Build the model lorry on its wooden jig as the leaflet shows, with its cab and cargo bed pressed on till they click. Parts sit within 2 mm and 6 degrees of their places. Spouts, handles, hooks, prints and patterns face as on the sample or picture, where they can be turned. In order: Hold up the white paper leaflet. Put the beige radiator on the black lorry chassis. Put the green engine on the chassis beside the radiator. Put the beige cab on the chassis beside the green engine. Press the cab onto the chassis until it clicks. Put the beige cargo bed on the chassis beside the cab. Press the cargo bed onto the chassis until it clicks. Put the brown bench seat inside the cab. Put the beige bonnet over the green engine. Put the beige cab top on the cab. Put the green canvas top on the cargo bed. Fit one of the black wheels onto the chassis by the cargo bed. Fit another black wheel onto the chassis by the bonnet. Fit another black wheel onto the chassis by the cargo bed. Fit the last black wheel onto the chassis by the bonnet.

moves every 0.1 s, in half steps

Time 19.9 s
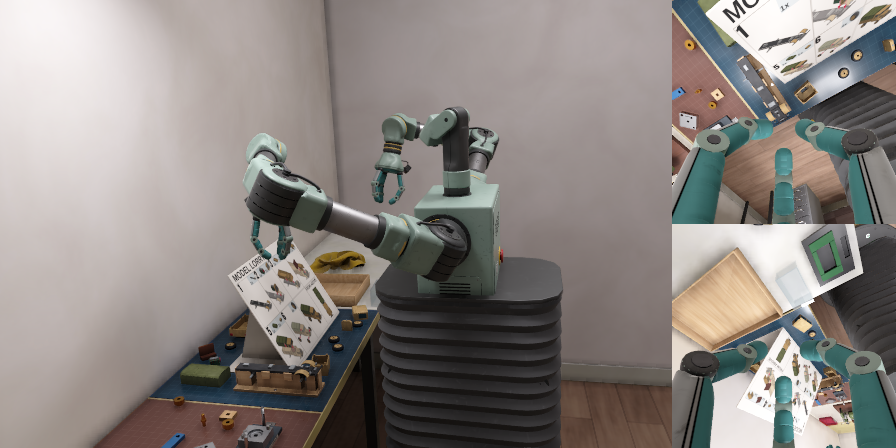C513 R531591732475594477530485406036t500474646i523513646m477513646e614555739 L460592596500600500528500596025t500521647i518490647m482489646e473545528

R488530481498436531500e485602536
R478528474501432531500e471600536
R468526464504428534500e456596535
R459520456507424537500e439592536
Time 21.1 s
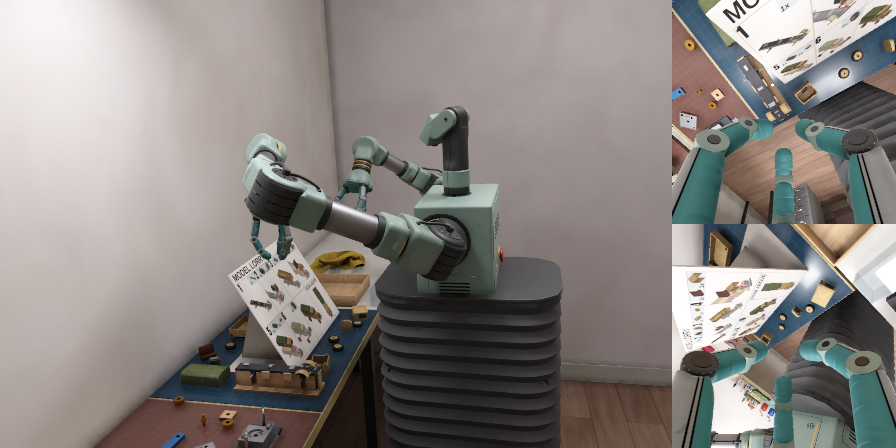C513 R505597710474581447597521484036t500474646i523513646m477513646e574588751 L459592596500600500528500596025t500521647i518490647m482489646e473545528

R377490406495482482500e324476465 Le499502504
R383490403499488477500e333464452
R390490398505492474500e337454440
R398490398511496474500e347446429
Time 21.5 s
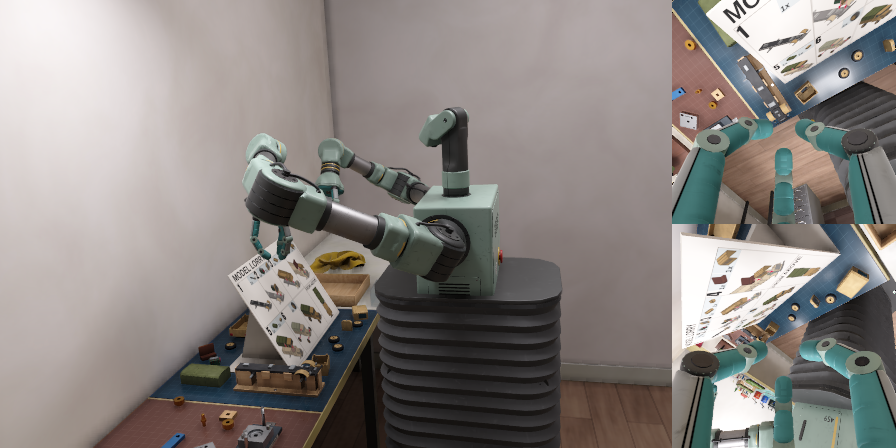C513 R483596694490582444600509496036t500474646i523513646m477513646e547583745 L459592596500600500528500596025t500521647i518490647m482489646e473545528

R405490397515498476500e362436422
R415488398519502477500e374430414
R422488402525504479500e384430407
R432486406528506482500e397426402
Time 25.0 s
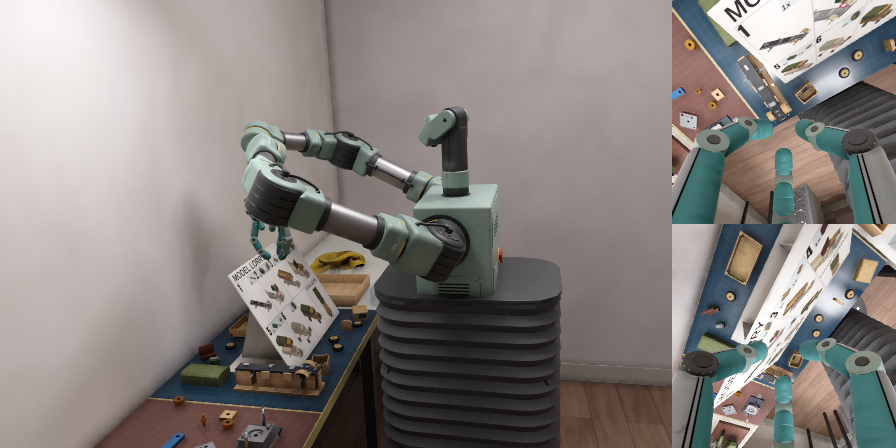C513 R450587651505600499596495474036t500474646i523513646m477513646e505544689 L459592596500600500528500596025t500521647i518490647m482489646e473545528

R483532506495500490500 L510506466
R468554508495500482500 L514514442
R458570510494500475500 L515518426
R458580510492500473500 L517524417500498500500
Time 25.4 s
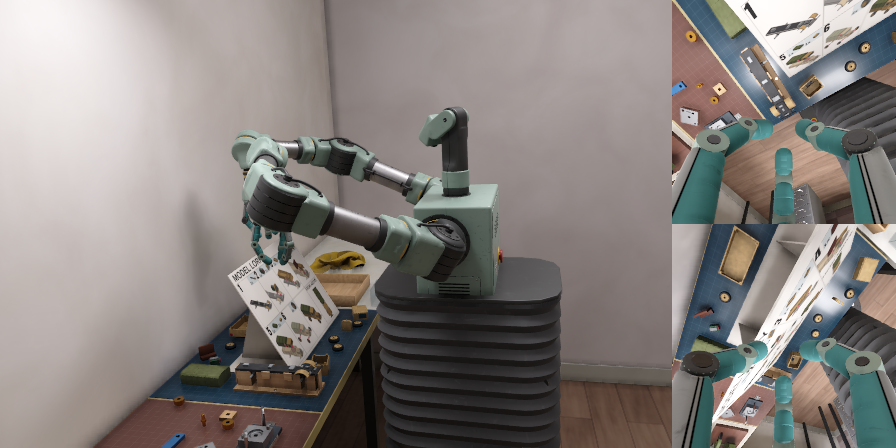C513 R445594652514599497596486475036t500474646i523513646m477513646e501548683 L461594589500600500528500596025t500521647i518490647m482489646e475547521

R473586508492500476500 L519524416
R489580506495500485500 L519524422
R504566504497500492500 L517518439
R511546503 L514512459
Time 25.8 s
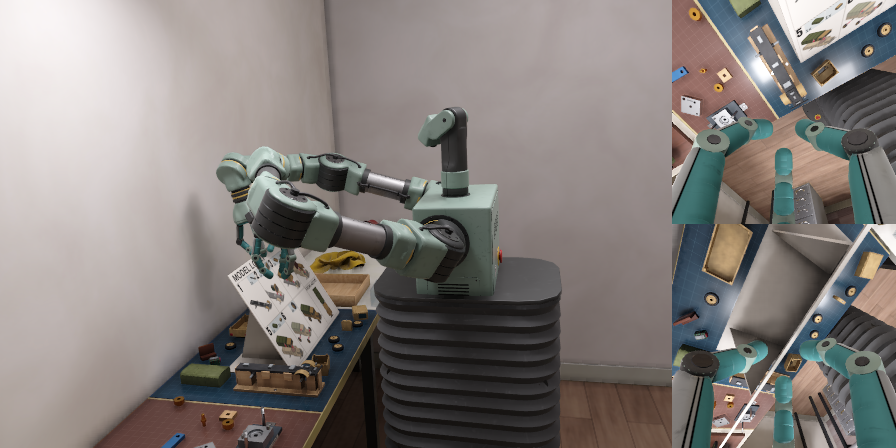C513 R442607653524597494594475475036t500474646i523513646m477513646e495558677 L463598576500600500528500596025t500521647i518490647m482489646e479552509

R511526503
hold
hold
hold
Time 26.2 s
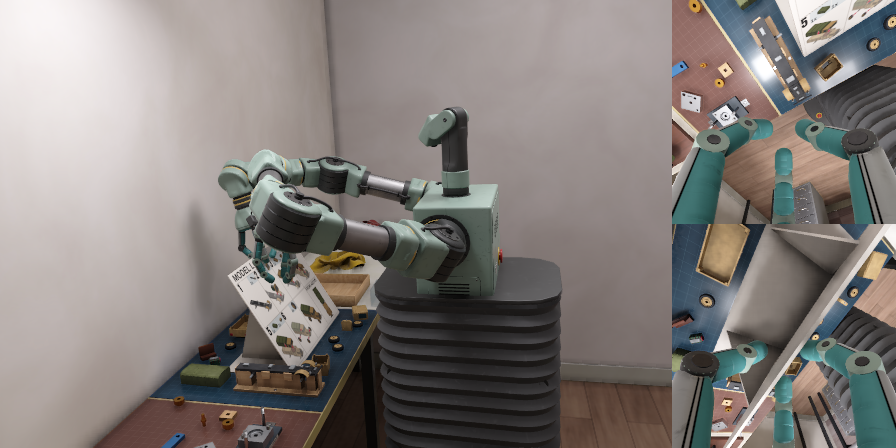C513 R442610653525597493593474475036t500474646i523513646m477513646e495560679 L464599573500600500528500596025t500521647i518490647m482489646e480553506

hold
L504498501
hold
hold
R507498501
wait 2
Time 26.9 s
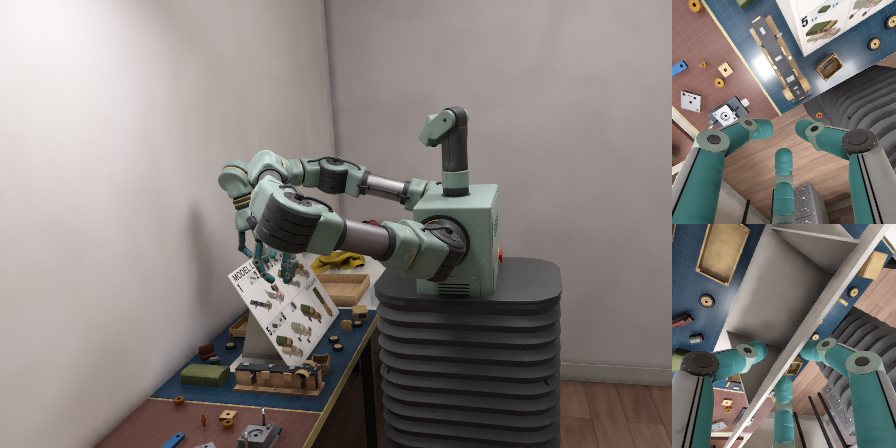C513 R442610653525597493593474475036t500474646i523513646m477513646e495560679 L464599573500600500528500596025t500521647i518490647m482489646e480553506

R506498503
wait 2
Rt500505500i496499500m504499500
hold
Rt500505500i496498500m504498500
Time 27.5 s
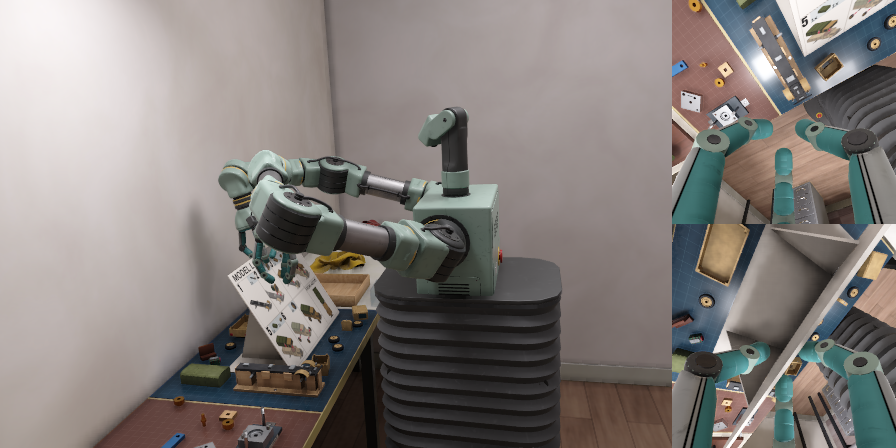C513 R443610653525597493593474475031t500477646i520512646m480512646e495560679 L464599573500600500528500596025t500521647i518490647m482489646e480553506

Rt500505500i497498500m503498500
Rt500505500i497498500m503498500
Rt500505500i497498500m503498500
Rt500505500i497498500m503498500
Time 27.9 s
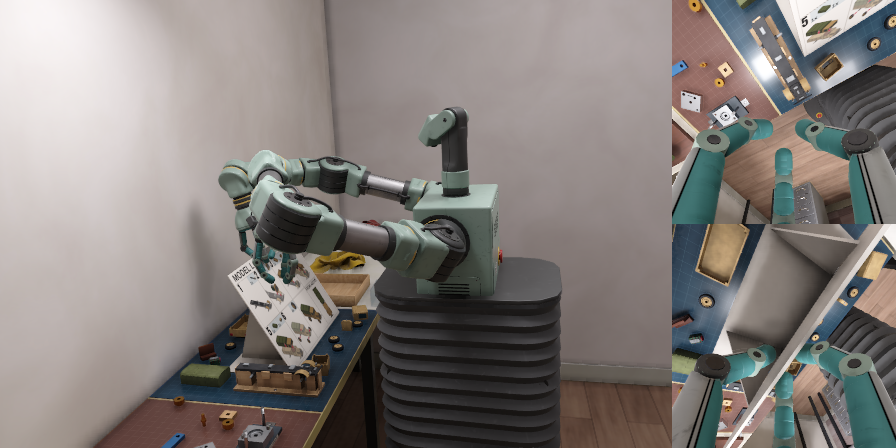C513 R443610653525597493593474475023t500482646i517510646m483510646e495560679 L464599573500600500528500596025t500521647i518490647m482489646e480553506

Rt500505500i496498500m504498500
Rt500505500i496498500m504498500
Rt500505500i496497500m504497500
Rt500505500i496497500m504497500
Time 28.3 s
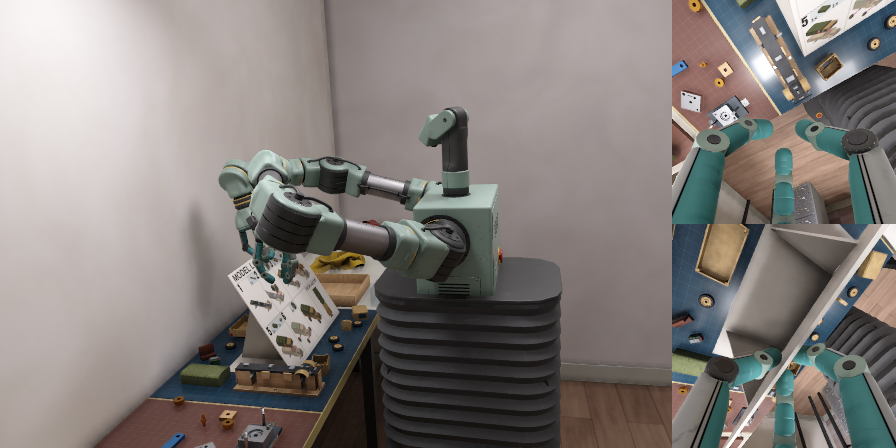C513 R443610653525597493593474475013t500489647i514509647m486509647e495560679 L464599573500600500528500596025t500521647i518490647m482489646e480553506

Rt500505500i495496500m505496500
Rt500503500i494496499m505496499
Rt500500499i494495499m506495499
Ri493495498m507495498
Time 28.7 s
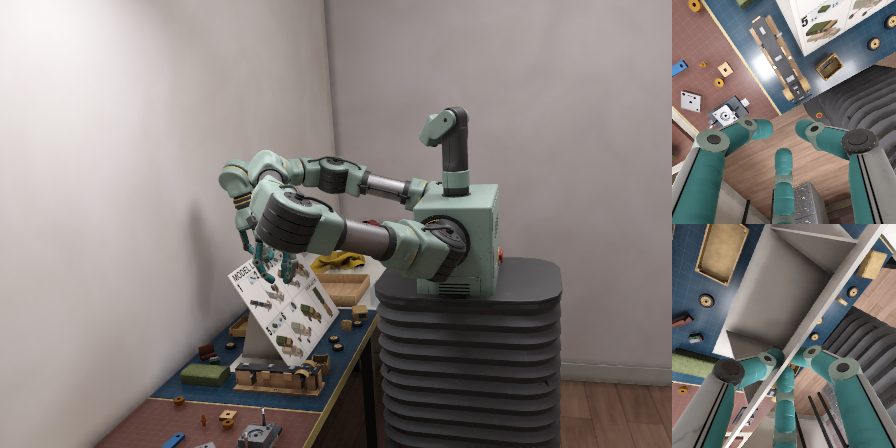C513 R443610653525597493593474475009t500491647i511508648m488508648e495559679 L464599573500600500528500596025t500521647i518490647m482489646e480553506

Rt500500499i493494498m507494498
Ri493494498m507494498
Rt500509495i489491492m512491492
Rt500518490i479486483m521486483
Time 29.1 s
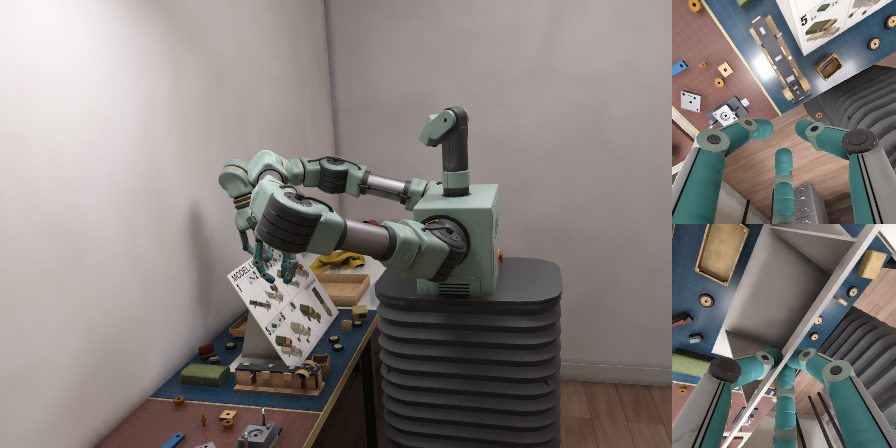C513 R443610653525597493593474475003t500490647i507506648m493506648e495559679 L464599573500600500528500596025t500521647i518490647m482489646e480553506

Rt500525483i471481473m528481473
R509498503t500525484i473482475m527482475
R517492500
R532484495
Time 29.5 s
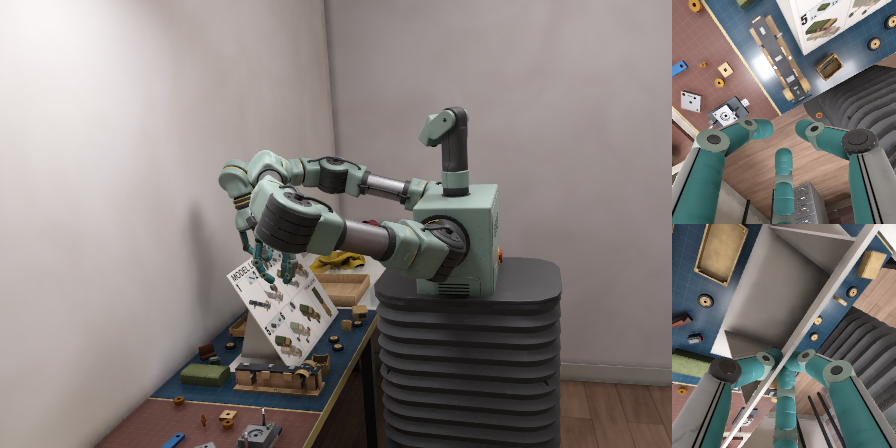C513 R443610653525596493593474475000t500491646i505505646m495505646e495559680 L464599573500600500528500596025t500521647i518490647m482489646e480553506

R552474489
R569468485
R577466482
R576468484
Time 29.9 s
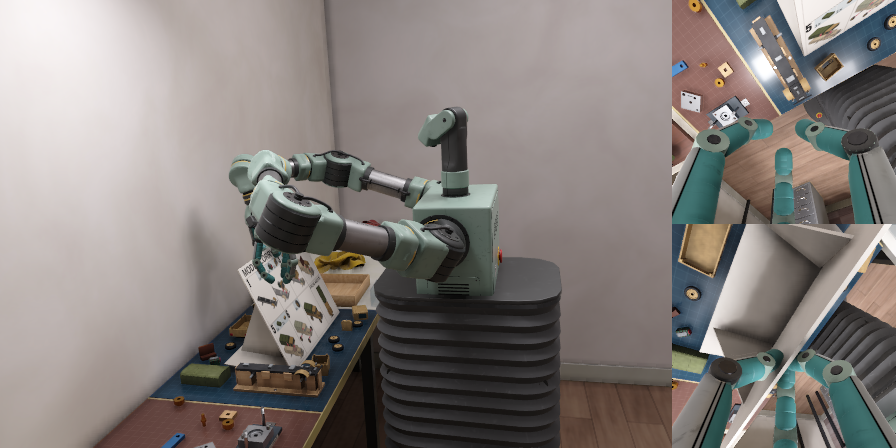C513 R452606651525597493593474475000t500492646i505505646m495505646e499556689 L464599573500600500528500596025t500521647i518490647m482489646e480553506

R563476485
R546476489
R528468494
R517454500500502500500
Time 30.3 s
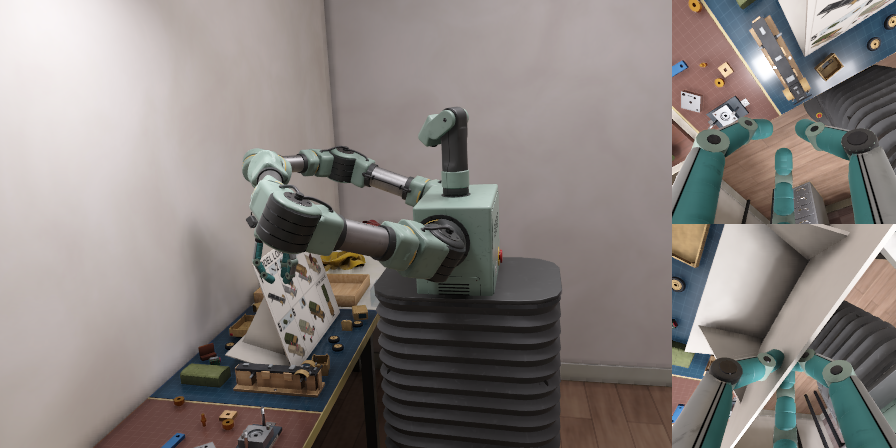C513 R459603649525597493593474475000t500492646i505505646m495505646e502554694 L464599573500600500528500596025t500521647i518490647m482489646e481553506

R510434510500506500500
R515424528501514501500
R524422553501524501500
R535432580500532503500
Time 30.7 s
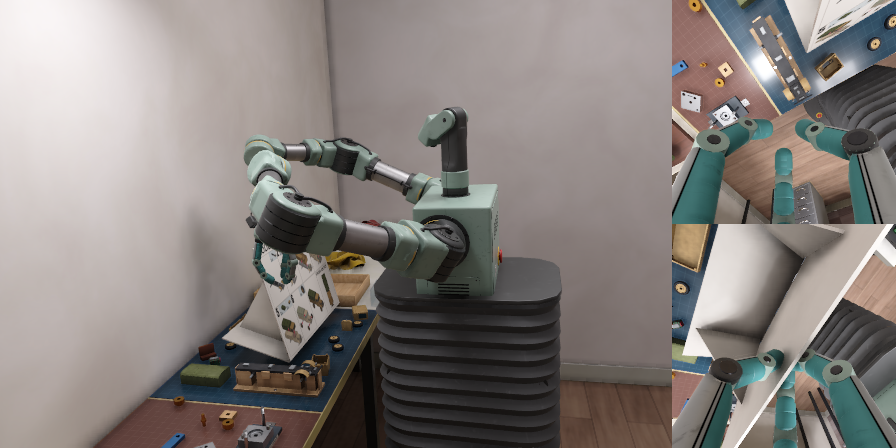C513 R461593652524597492592475469000t500492646i505505646m495505646e506548695 L464599573500600500528500596025t500521647i518490647m482489646e481553506

R544444596500536503500
R548456606500538503500
R553462607501536501500
R553468607500534500500
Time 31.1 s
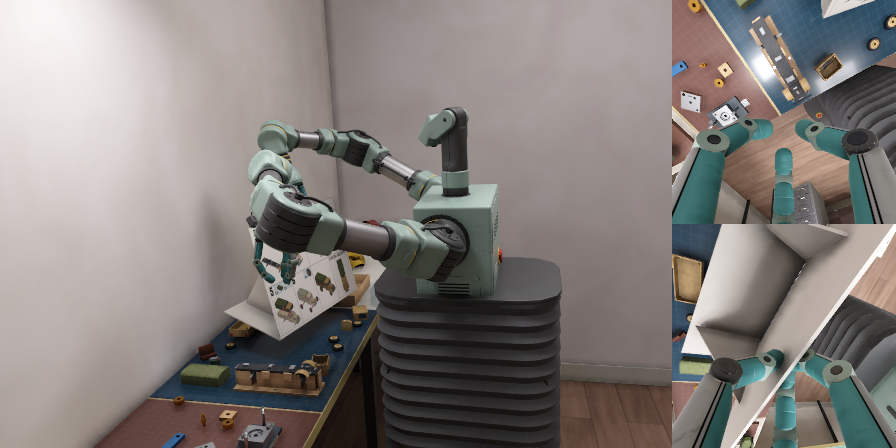C513 R467586668520597488584477452000t500492646i505505646m495505646e515545709 L464599573500600500528500596025t500521647i518490647m482489646e480553506

R554470606500532500500
R554474609500532500500
R554474609500532500500
R554476609500530500500
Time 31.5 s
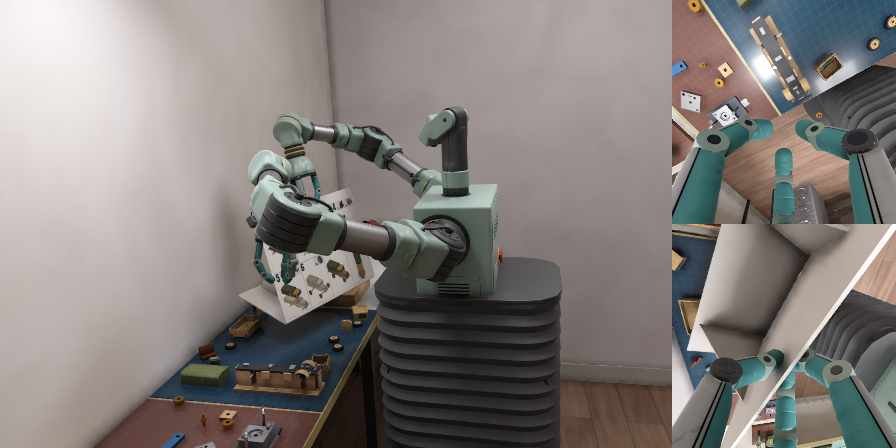C513 R475583685518597484574477437000t500492646i505505646m495505646e527544721 L464599573500600500528500596025t500521647i518490647m482489646e481553506

R553476610500530500500
R554478609500528500500
R554478609499528499500
R553478607499526499500
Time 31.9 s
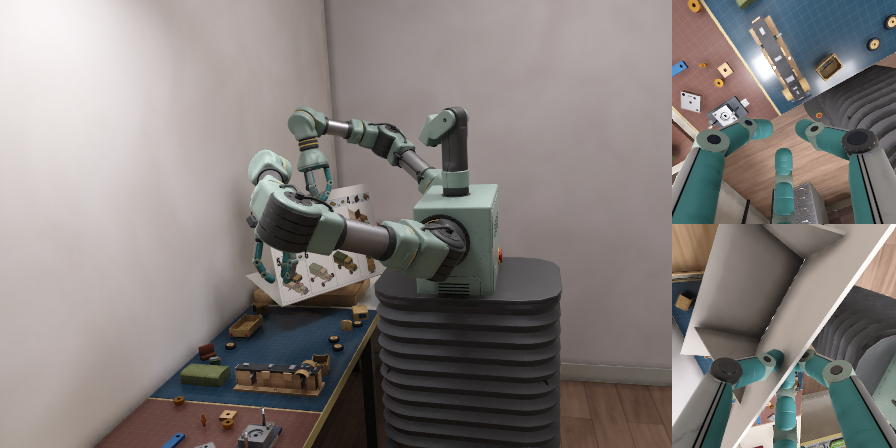C513 R483580702515597481563476426000t500492646i505505646m495505646e540544730 L464599573500600500528500596025t500521647i518490647m482489646e481553506

R551478609500526497500
R551478609500526497500
R551478609500524500500
R551478606500522500500
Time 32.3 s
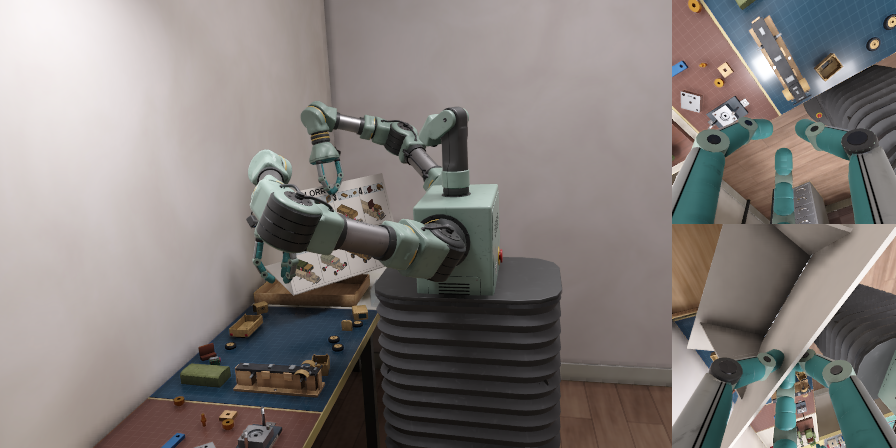C513 R491577720513597479552475418000t500492646i505505646m495505646e550543734 L464599574500600500528500596025t500521647i518490647m482489646e480553506

R548478600500520500500
R544480591499518499500
R536482575499514499500
R529484560501512499500
